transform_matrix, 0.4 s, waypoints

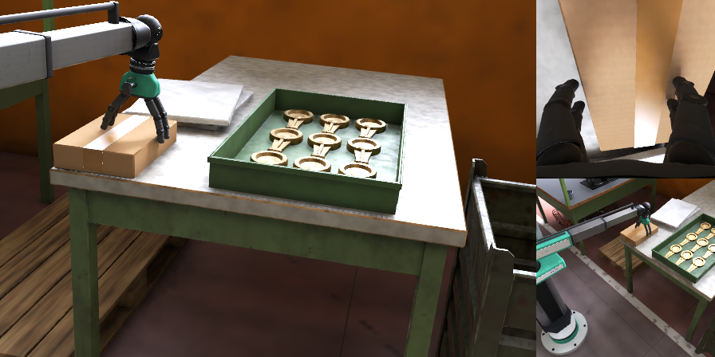R 196 967 69, -11 0 -99, -99 0 11, 126, tips 18 -74 147, 18 74 147, -18 73 147, -18 -74 147. Camera 816 -510 565, -17 92 -36, 98 21 7
matrix: 0.004 -0.994 -0.109 0.196 -1.000 -0.004 0.000 0.967 -0.001 0.109 -0.994 0.069; gripper: 0.126; thumb: 0.018 -0.074 0.147; index: 0.018 0.074 0.147; middle: -0.018 0.073 0.147; ring: -0.018 -0.074 0.147

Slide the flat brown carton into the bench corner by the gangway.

matrix: 0.002 -0.995 -0.097 0.195 -1.000 -0.002 0.001 0.966 -0.002 0.097 -0.995 0.117; index: 0.018 0.074 0.146; middle: -0.018 0.074 0.147
